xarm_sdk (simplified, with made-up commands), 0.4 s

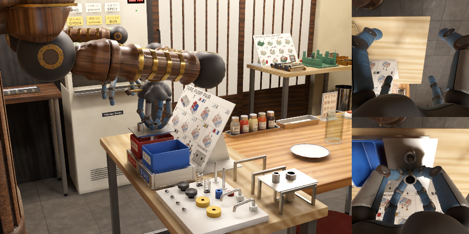R 520 233 153, -3 3 -100, 71 71 0, 26, tips 0 -23 178, 23 0 178, 0 23 178, -23 0 177. L 498 570 194, 1 -1 -100, -70 71 -1, 176, tips 0 98 179, 97 0 179, 0 -98 179, -98 0 179. Base. Camera -26 -1191 639, 39 87 -29, 91 -42 -2
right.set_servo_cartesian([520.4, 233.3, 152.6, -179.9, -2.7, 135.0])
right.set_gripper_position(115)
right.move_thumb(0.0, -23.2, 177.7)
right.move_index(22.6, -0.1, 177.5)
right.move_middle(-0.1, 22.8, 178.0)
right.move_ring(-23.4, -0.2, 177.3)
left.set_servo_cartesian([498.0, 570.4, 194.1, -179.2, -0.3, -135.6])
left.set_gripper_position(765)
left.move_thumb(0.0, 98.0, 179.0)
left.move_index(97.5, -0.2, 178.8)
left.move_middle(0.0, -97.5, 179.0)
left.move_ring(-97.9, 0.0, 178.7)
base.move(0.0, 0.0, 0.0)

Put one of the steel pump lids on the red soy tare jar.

right.set_servo_cartesian([519.7, 233.6, 142.2, -179.1, -3.9, 135.0])
right.set_gripper_position(50)
right.move_thumb(0.0, -3.5, 166.4)
right.move_index(-4.4, -0.1, 160.5)
right.move_middle(0.0, -6.8, 159.3)
right.move_ring(4.4, -0.2, 160.4)
left.set_servo_cartesian([498.0, 570.3, 194.2, -179.1, -0.4, -135.6])
left.set_gripper_position(766)
left.move_thumb(0.0, 98.3, 179.2)
left.move_index(97.5, -0.1, 178.8)
left.move_middle(0.8, -98.4, 179.4)
left.move_ring(-98.1, 0.7, 178.6)
